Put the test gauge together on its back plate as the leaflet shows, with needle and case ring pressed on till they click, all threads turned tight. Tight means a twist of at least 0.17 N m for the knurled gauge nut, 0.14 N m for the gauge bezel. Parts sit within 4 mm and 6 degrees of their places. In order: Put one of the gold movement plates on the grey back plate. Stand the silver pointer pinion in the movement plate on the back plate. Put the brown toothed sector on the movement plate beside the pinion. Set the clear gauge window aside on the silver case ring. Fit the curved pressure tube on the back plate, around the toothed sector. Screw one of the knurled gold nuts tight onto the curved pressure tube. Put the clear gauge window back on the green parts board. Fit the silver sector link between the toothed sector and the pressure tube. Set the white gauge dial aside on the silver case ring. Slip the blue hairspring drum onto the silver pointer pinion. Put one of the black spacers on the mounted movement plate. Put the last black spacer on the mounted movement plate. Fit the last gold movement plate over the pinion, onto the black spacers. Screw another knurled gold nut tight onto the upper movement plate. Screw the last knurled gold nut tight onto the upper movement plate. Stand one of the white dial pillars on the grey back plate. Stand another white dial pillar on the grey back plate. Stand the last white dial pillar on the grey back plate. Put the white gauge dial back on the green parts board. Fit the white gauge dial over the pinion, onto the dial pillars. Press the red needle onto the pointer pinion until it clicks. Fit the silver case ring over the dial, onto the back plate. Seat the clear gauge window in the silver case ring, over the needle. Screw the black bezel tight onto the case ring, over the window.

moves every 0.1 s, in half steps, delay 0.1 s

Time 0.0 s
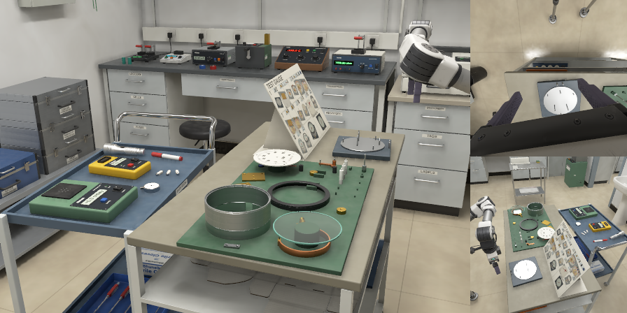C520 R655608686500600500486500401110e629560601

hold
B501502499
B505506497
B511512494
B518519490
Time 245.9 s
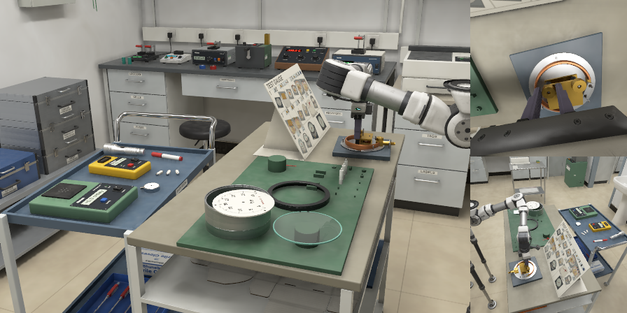C520 R608642683501600500519500598028e571569601

R500500500498390499500
R500500500497416501500
R500500500499460502500
hold
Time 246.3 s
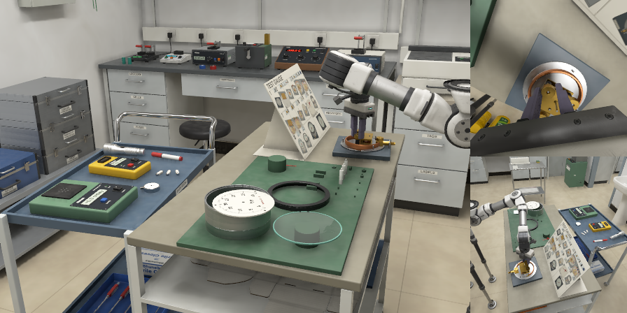C520 R608642683501600499449501586028e573564602

R500500500500500500472
hold
hold
hold
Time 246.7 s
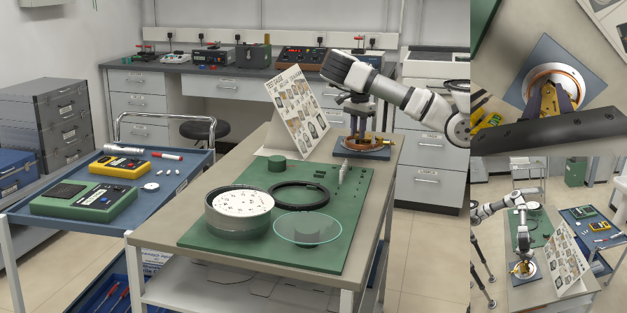C520 R608642683500600499446501584028e573563602

hold
hold
hold
R499500502501528498500
R499500502503574499500
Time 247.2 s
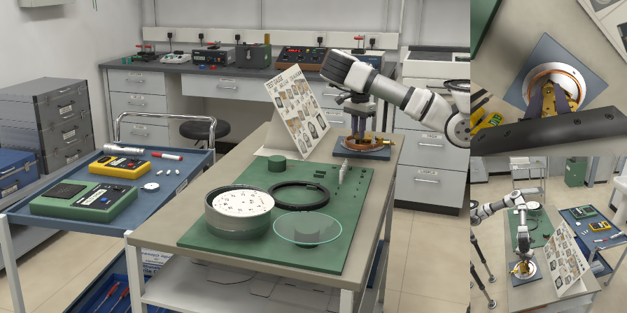C520 R608642682501600499447501585022e573563602

R499500502503606499500
R499500502503616499500
R499500502503616499500
R499500502503616499500
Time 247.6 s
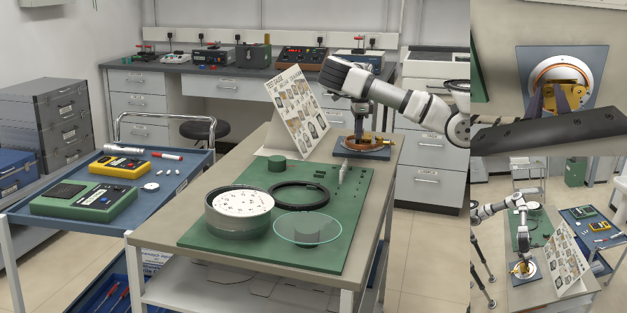C520 R608642682501600499517501598022e571568602

R499500502503618499500
R497500501503618499500
R497500501501616498500
R497500501501616498500
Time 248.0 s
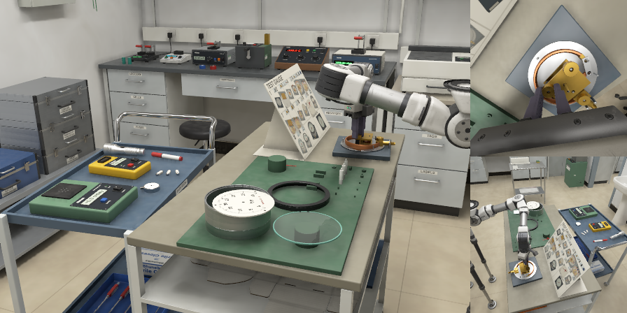C520 R608642682500600499585500553022e570573602

R499500502502616496500
R497500501502616496500
R497500501503616497500
R497500501503616499500
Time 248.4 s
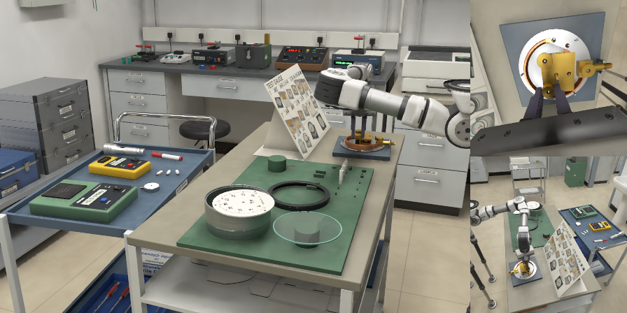C520 R608642682501600499596499473022e568577602

R497500501501616498500
R497500501501616498500
R497500501501616498500
R497500501501616498500
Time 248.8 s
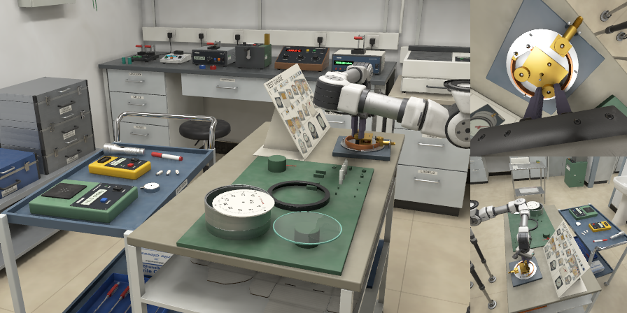C520 R608642682501600499545499411022e568581602

R497500501501618498500
R497500501503618499500
R497500501503616499500
R497500501503616499500
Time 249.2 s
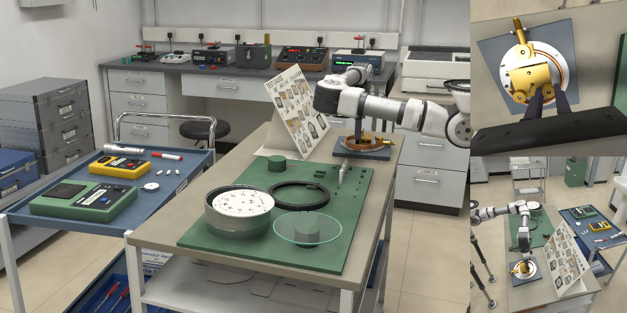C520 R608642682501600499463499407022e567584602

R497502501502616501500
R497502501502616501500
R497502501503616499500
R497502501503616499500
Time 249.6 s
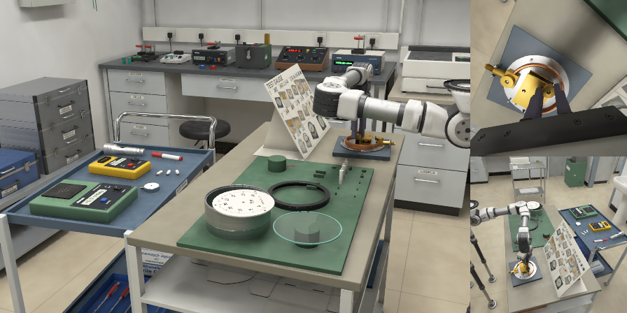C520 R608642682501600499407500464022e567586602

R497502501503588499500
R497502501500544500500e497512497
hold
R497500501500500500500
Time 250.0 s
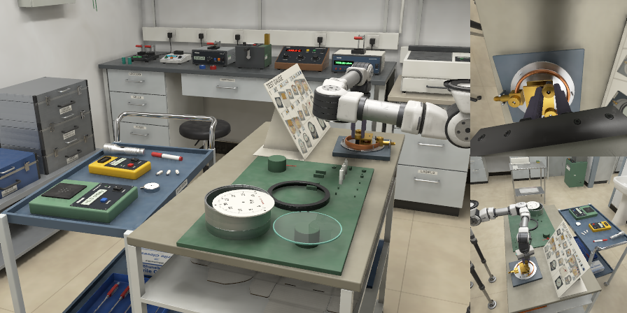C520 R608642682501600499401501514022e567588603

R500500500500500500500
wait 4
R500500500500500500510
R500500500500500500506
hold
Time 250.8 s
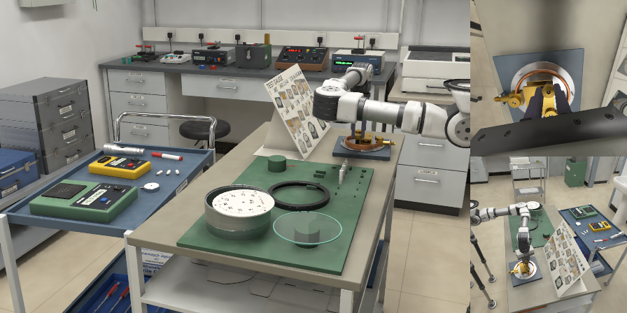C520 R608642682501600499401501515023e567589603

hold
hold
hold
R500500500500478500500
R498500499500438500500
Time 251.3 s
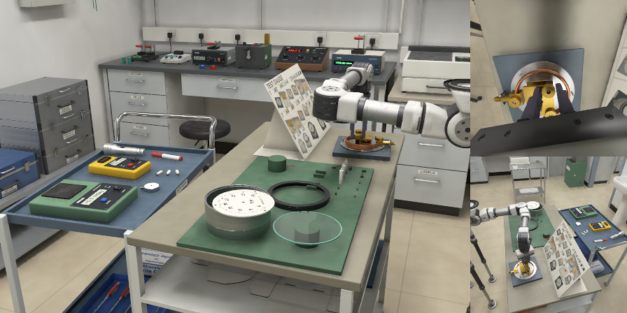C520 R608642682501600499401501514028e567589603

R497502501500404500500
R498500499500392500500
R500500500497390501500
R500500500497390501500
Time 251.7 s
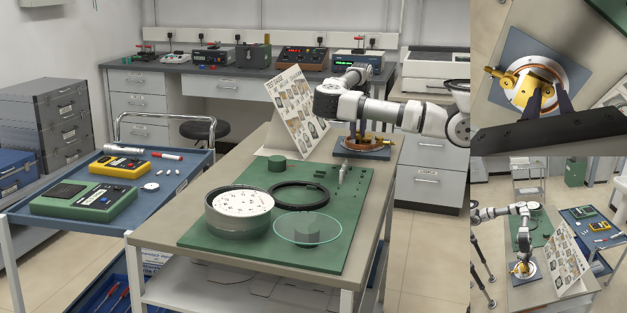C520 R608642682501600499414500450028e567587602

R500500500500390500500
R500500500500390500500e499498497
R500500500500390500500
R500500500500390500500
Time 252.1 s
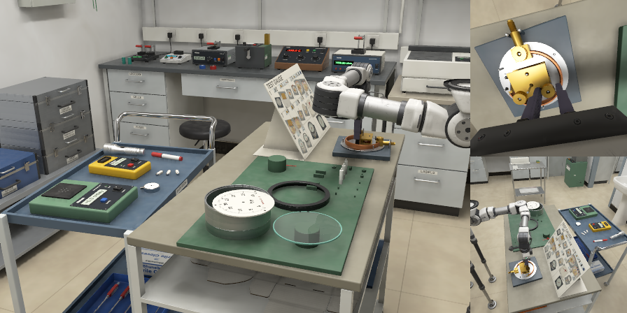C520 R608642682501600499475499403028e567585602

R500500500499392502500
R500500500498392499500
R500500500498390499500
R500500500500390500500
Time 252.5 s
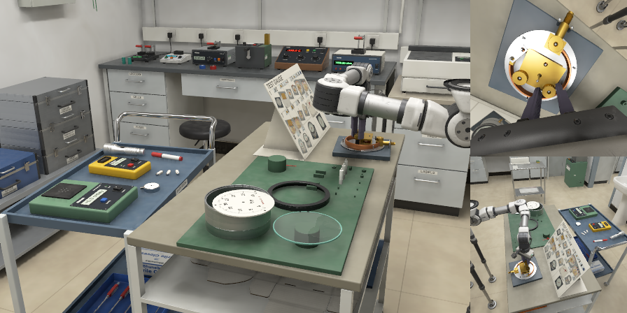C520 R608642682502600499550498414028e567583602

R500500500499390502500
R500500500499390502500
R500500500500390500500
R500500500500390500500
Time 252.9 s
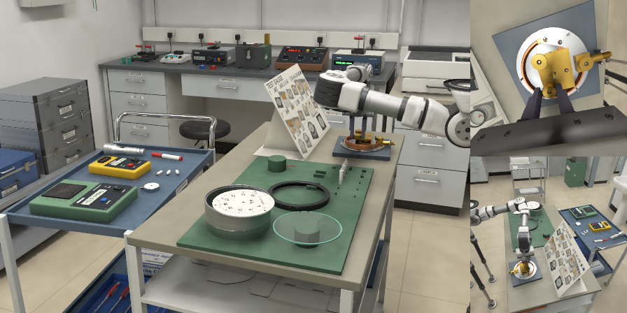C520 R608642683501600500597499475028e568579602

R500500500498390499500
R501498503500392500500e504488502
R500500500500412500500
R500500500500452500500
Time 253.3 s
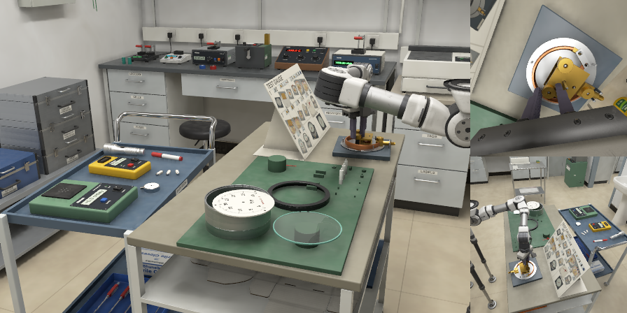C520 R608642683501600500587499549028e569576601

R500500500500484500500
R500500500
R500500500500500500472
R500500500
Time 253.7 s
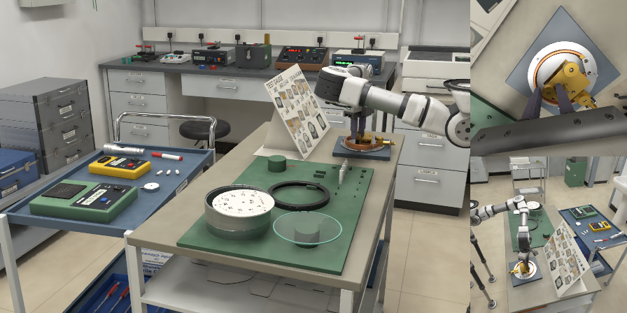C520 R608642683501600500580499561028e569575601

R500500500
hold
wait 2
R500500500500540500500
R500500500500582500500
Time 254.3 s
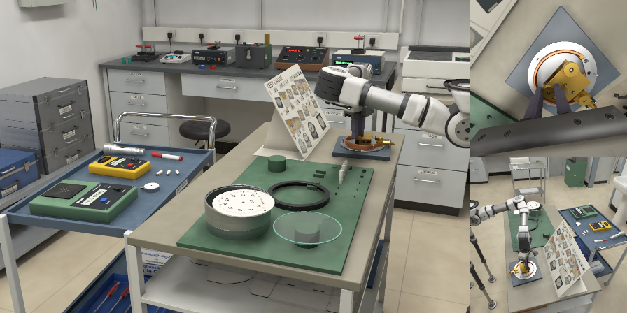C520 R608642683501600500580499561022e569575601

R498500499500600500500
R498500499500600500500
R498500499500602500500
R498500499503602499500
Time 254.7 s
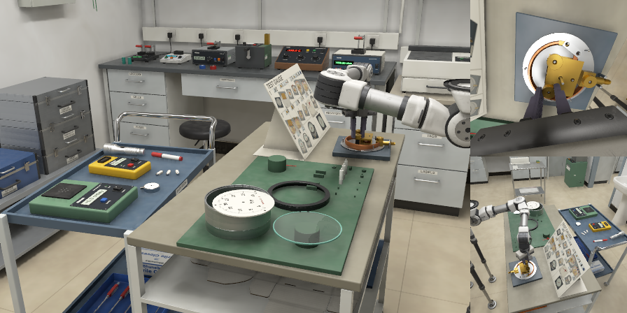C520 R608642683501600499600499502022e568578602

R498500499503600499500
R498500499501600498500
R496500498500602500500
R496500498500602500500
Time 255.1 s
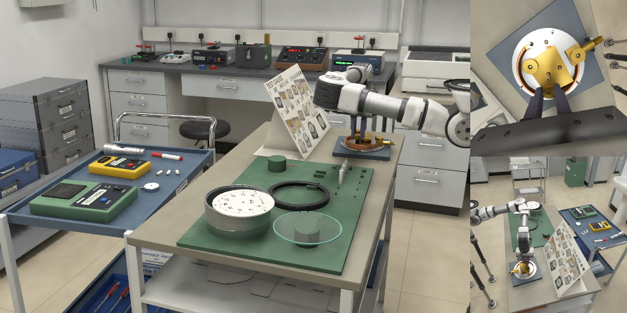C520 R608642683501600500576499435022e568581602

R496500498500600500500
R496500500501596498500
R496500500501580498500
R496500500500562500500
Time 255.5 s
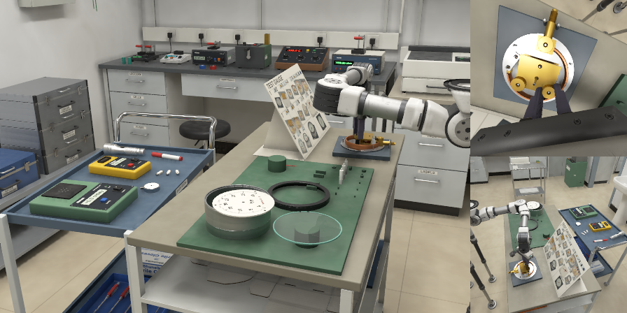C520 R608642682501600499514499401022e567584602

R496500500502550501500
R496500500502548501500
R496500500502548501500
R496500500500544500500
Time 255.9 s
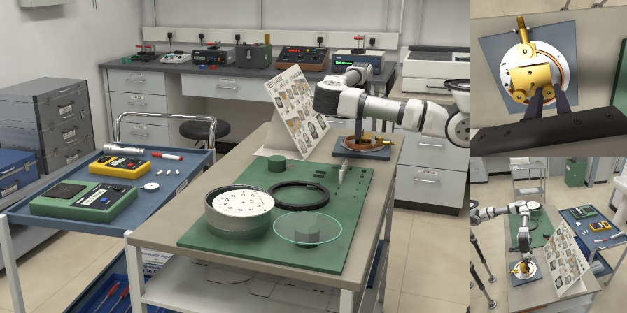C520 R608642682502600499478499402022e567585602

R496500500500528500500
hold
hold
hold
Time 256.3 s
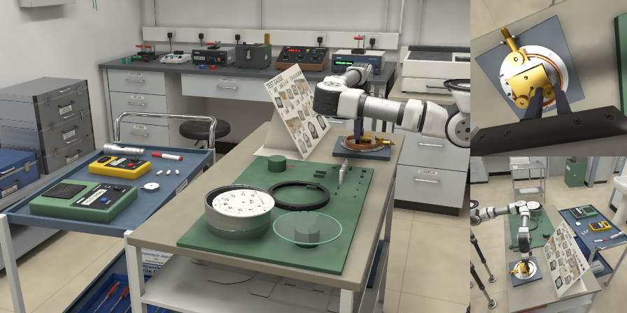C520 R608642682501600499454500411022e567585602

R496500500502516501500
R496500500502532501500
R496500500502540501500
R496500500502538501500
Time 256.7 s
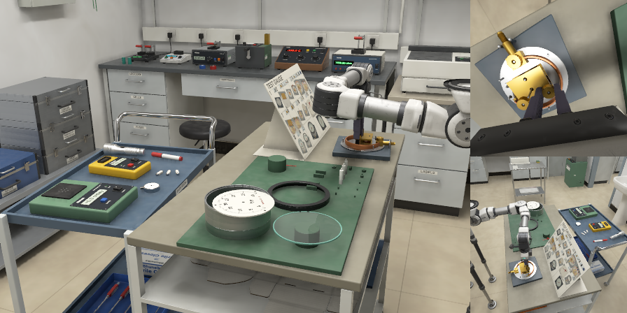C520 R608642682501600499444500417022e567586602

R495500502500526500500
hold
hold
hold
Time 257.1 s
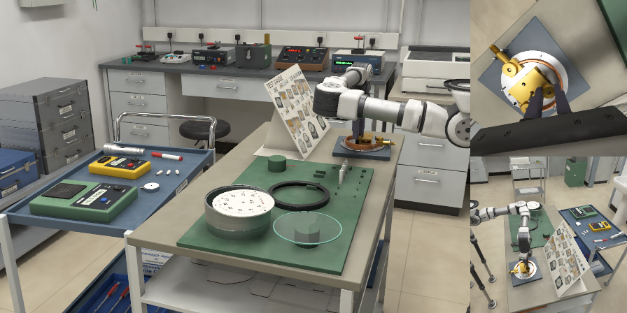C520 R608642682502600499430500429022e567586602

R496500500502516501500
R496500500502532501500
R495500502502540501500
R497500503502540501500
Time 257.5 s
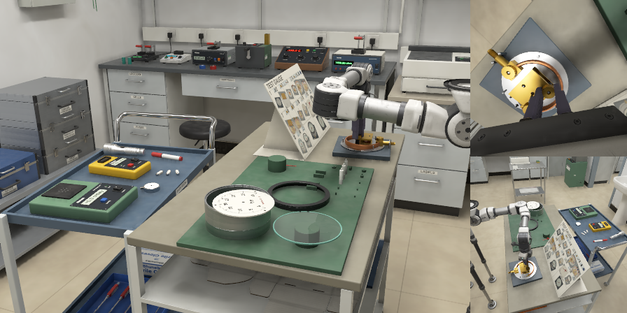C520 R608642682502600499422500437022e567587602

R497500503502526501500
hold
hold
R500500500500500500500
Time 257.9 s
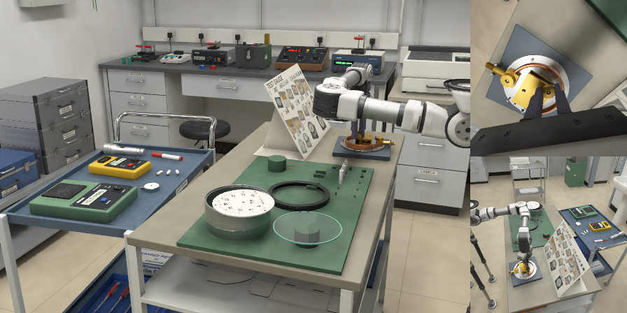C520 R608642682501600499412501452022e567587602

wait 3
R500500500500500500510
R500500500500500500507
hold
hold
R500498500
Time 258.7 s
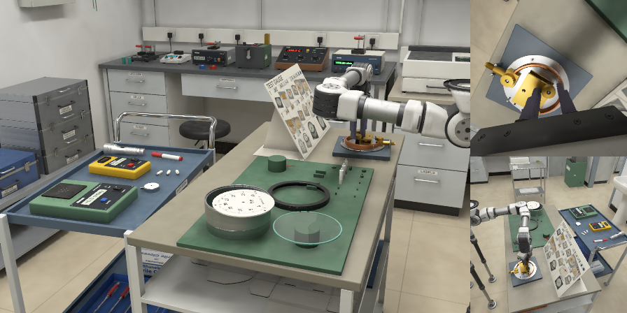C520 R608642682501600499412501452032e567587602

R498476499
R495450496502500501494
R484442467501498503500
R473452432499494502500
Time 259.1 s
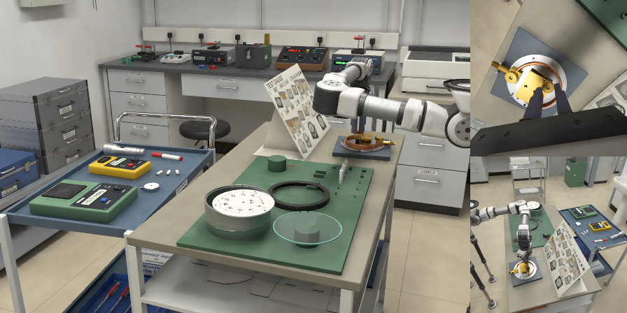C520 R608637682501600499412501452023e567584602

R464474406500490500500
R460492396500490500500
R459504393498490499500
R459506393498490499500
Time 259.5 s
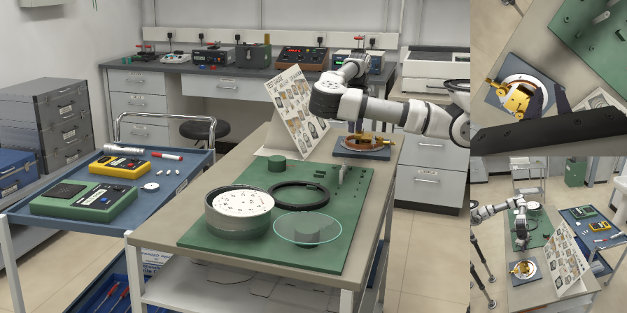C520 R600631662500600500416500446023e562581584

R460508391498488499500
R460508391500488500500
R460508391500488500500
R461510394497490501500
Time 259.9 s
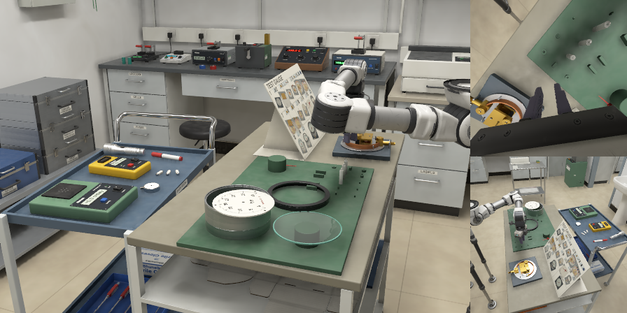C520 R592632640501600500420501440023e561583559

R470524418497492501500
R480538450
R490534478498498499500
R496516494
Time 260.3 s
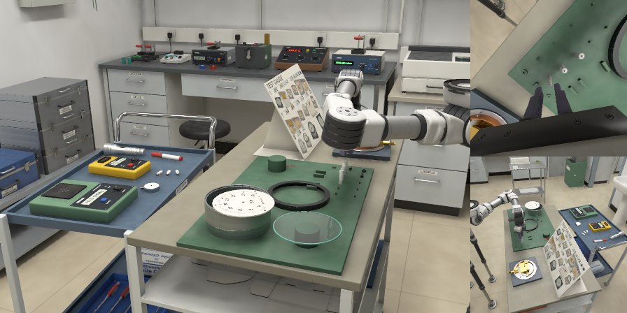C520 R586638625500600500423500436023e565588539

hold
R500500500
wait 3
R502518501
R503536499503500499500
